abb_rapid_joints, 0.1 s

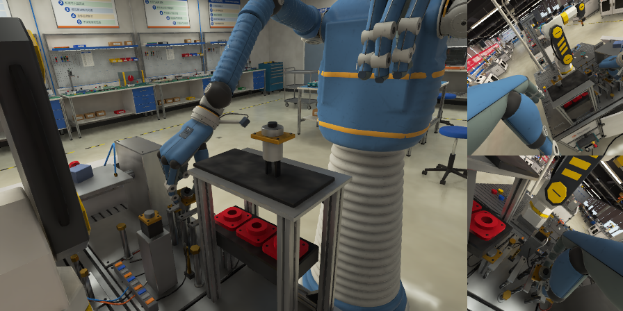R joints 106 -10 3 63 -66 -14 69, 914 -168 1090, 1 -14 -99, 100 -1 2, 25, tips 27 40 197, 27 110 199, 11 72 101, -18 68 90. L joints 153 37 29 112 -83 -42 61, 687 292 1450, 0 0 -100, -100 0 0, 154, tips 27 17 196, 37 -167 198, 7 -168 200, -22 -169 194. Torso joints 565. Camera 1330 514 1498, -63 -69 -35, -72 69 -6
T_ROB_R: MoveAbsJ [106.5,-9.7,2.9,63.1,-65.6,-13.9,68.6], vmax, fine, tool0;
T_ROB_R: g_MoveTo 24.5;
T_ROB_R: Set_thumb [26.8,40.2,197.5];
T_ROB_R: Set_index [27.5,109.7,199.3];
T_ROB_R: Set_middle [11.3,71.5,101.3];
T_ROB_R: Set_ring [-18.4,68.3,90.0];
T_ROB_L: MoveAbsJ [153.4,36.5,28.7,111.9,-83.2,-41.6,60.7], vmax, fine, tool0;
T_ROB_L: g_MoveTo 153.6;
T_ROB_L: Set_thumb [26.5,17.3,196.4];
T_ROB_L: Set_index [37.1,-167.1,198.5];
T_ROB_L: Set_middle [7.1,-167.7,199.5];
T_ROB_L: Set_ring [-22.0,-168.6,193.7];
Set_torso [565.3];

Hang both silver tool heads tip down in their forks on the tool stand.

T_ROB_R: MoveAbsJ [107.2,-2.5,7.7,65.2,-64.2,-8.2,64.7], vmax, fine, tool0;
T_ROB_R: g_MoveTo 9.3;
T_ROB_R: Set_thumb [28.1,61.1,192.4];
T_ROB_R: Set_index [30.4,88.2,194.1];
T_ROB_R: Set_middle [11.4,71.1,101.6];
T_ROB_R: Set_ring [-18.3,68.1,90.1];
